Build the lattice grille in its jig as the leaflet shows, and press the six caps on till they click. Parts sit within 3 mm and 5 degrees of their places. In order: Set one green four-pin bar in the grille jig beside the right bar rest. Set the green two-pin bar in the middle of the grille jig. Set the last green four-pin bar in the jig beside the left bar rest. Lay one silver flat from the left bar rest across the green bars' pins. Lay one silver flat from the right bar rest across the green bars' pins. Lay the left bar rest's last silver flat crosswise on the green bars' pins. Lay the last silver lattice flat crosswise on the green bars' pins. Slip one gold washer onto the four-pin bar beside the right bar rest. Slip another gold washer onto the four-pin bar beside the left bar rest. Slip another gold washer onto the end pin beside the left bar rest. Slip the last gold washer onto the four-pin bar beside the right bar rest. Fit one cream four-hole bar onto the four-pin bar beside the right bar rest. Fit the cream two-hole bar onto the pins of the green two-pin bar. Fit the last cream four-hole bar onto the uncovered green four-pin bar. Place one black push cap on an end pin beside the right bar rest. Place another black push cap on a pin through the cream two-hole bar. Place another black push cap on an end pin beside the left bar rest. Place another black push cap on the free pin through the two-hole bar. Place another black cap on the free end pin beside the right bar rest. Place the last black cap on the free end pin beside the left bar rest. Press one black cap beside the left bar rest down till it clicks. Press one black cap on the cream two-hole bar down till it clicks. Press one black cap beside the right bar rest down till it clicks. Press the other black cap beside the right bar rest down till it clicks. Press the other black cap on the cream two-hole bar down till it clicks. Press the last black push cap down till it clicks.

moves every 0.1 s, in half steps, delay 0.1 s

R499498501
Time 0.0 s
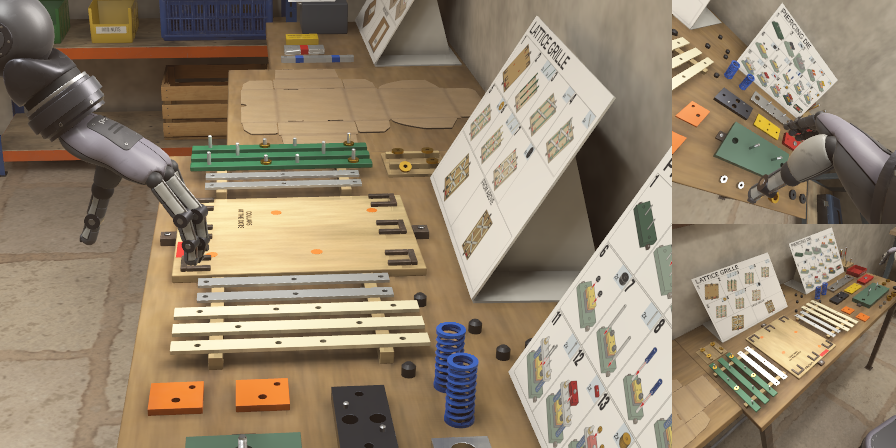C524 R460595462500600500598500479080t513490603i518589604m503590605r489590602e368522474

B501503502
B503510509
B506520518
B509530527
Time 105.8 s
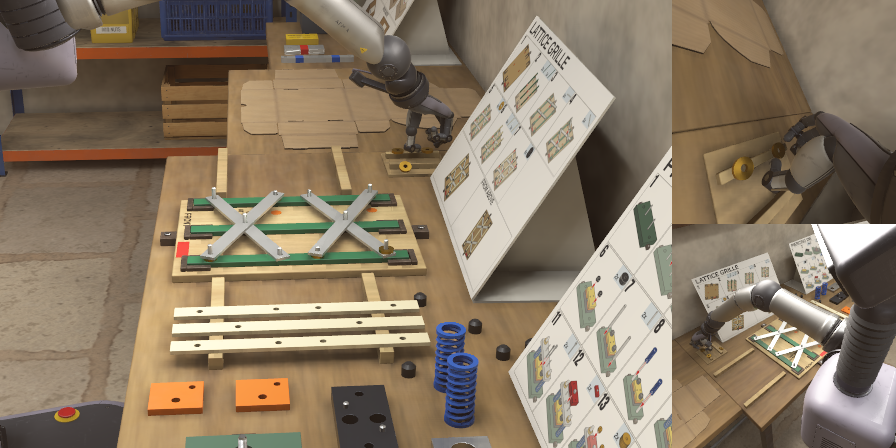C524 R540652678500600500582500557017t514518590i514561591m505537562r492534555e465566641

Rt500505500
Ri500495500
Ri500495500
hold
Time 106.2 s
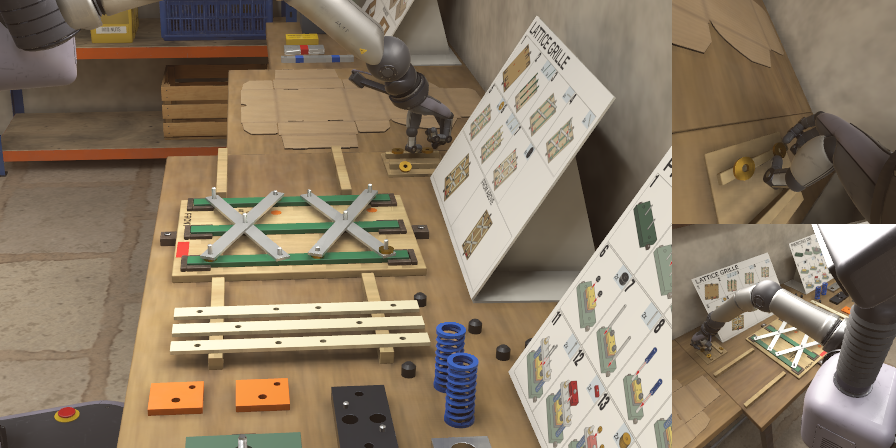C524 R540652678500600500582500557011t514522590i514557591m505537562r492534555e465566641

Rt501502500i501495500
Ri501495500
Rt500503500
Rt500499500i500499500
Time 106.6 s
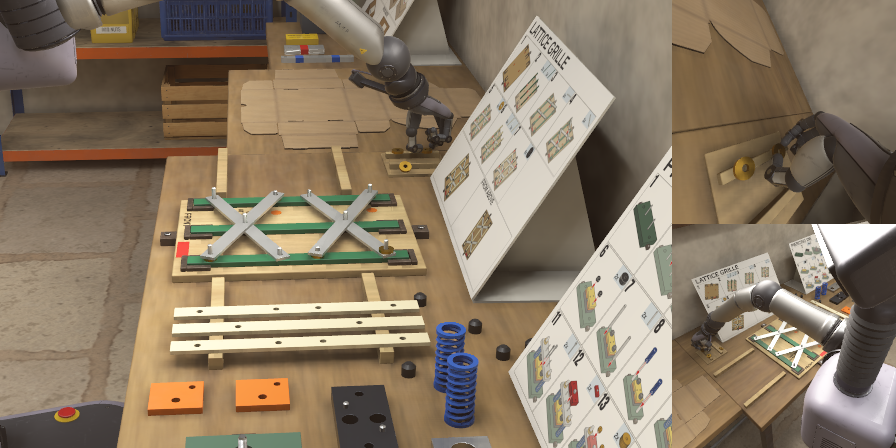C524 R540652678500600500583500557007t515524590i515551592m505537562r492534555e465566641

Rt500502499i500498499m500500499r500500499
Rt500505497i500495497m500500497r500500498
Rt501506497i501495497
Rt500507497i501493497m500500497r500500498
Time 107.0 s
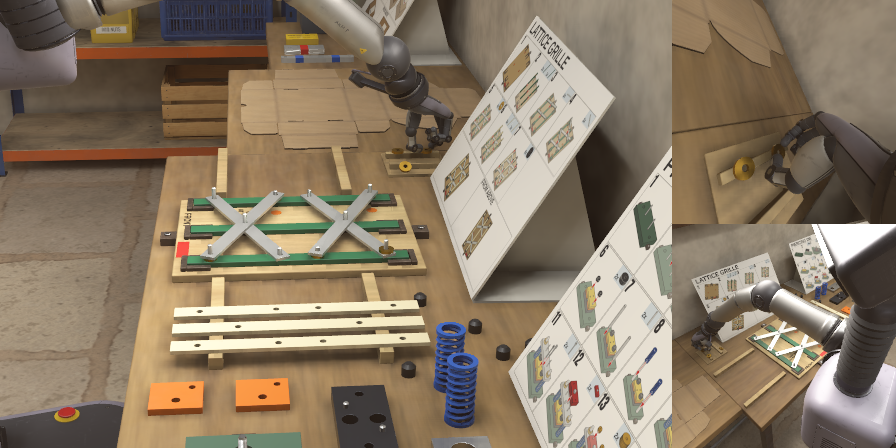C524 R540652678500600500582500557007t514524590i515551592m506537561r492534554e465566641

Rm500500497r500500498
Rr500500498
Rt501507497m500500497r500500498
hold
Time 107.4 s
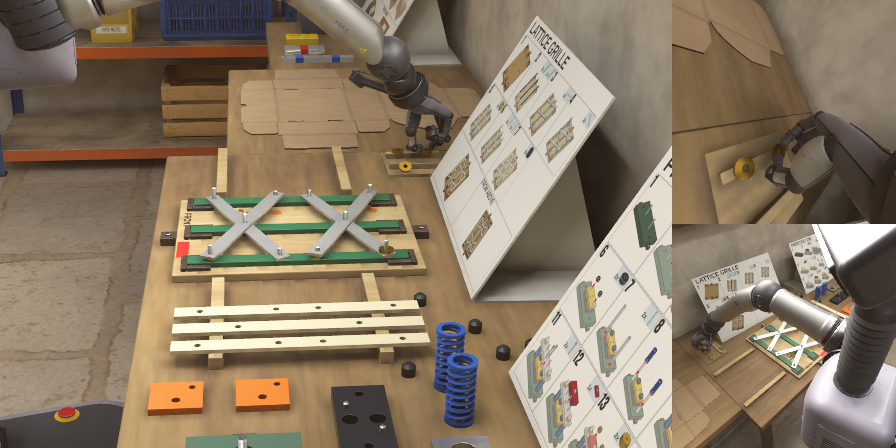C524 R540652678500600500583500557007t514525591i515551592m506537557r492534551e465566641

Rm500500498r500500498
Rm500500498r500501498
R499492501
R499482501
R495460497500498500500m500501499r500501498
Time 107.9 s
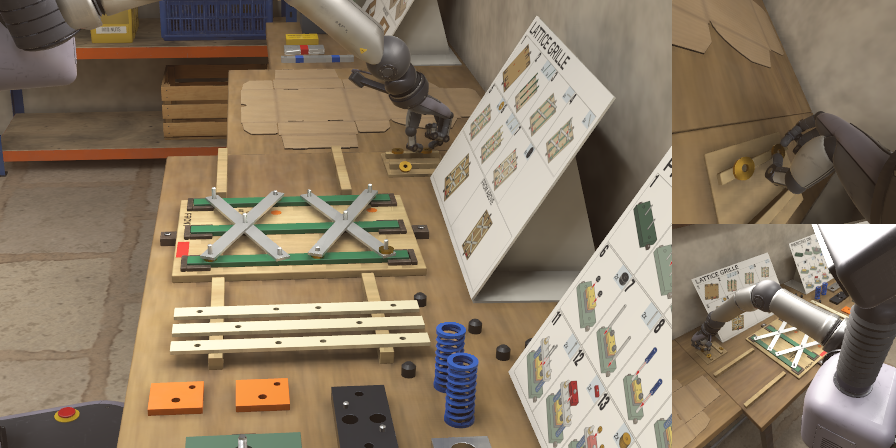C524 R540652678500600500583500557007t515524591i515551592m506537554r492535549e465566641

R487436488500494500500
R471426467499486501500
R449430443499478501500
R429448421500468500500
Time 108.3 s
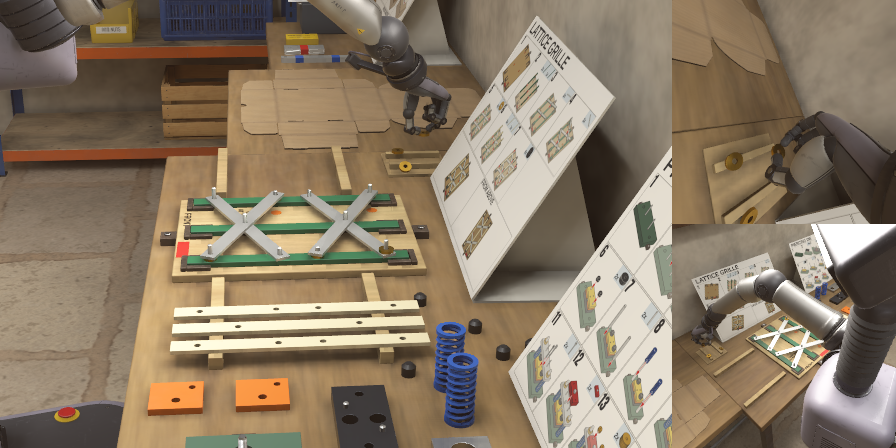C524 R538643675500600500580500560007t515524591i515551592m506538553r491535547e464558638

R417468408500462500500
R409482401500458500500
R406492401500456500500
R406496401500456500500
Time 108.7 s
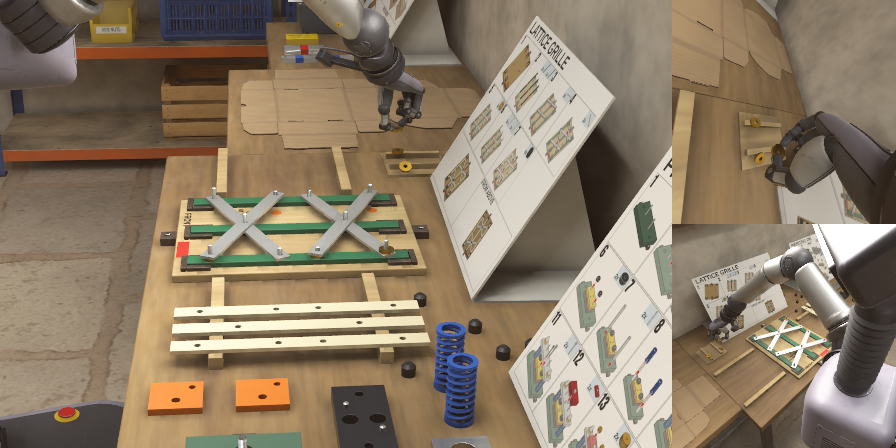C524 R525637659501600500566500575007t515524591i515551592m506538553r491535547e460547618

R406498401500456503500
R407500398500456503500
R407500398500456503500
R408502400499458501500e439502407
